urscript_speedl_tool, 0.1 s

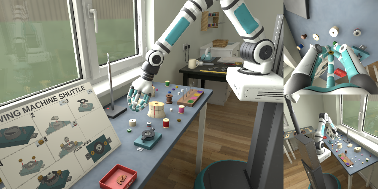R -46 396 884, -39 92 -7, 37 9 -93, 13, tips 0 -12 147, 13 -4 146, 9 13 147, -9 13 147, -13 -4 147. Base. Camera 506, -1 35 94, 100 3 0

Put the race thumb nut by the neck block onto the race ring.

speedl(in_tool([-0.068, 0.204, 0.009, -0.15, 0.05, -1.28]), a=5)
rq_move(254)
set_thumb([0.000, 0.000, 0.000])
set_index([0.000, 0.000, 0.000])
set_middle([0.000, 0.000, 0.000])
set_ring([0.000, 0.000, 0.000])
set_little([0.000, 0.000, 0.000])
set_base([0.000, 0.000, 0.00])
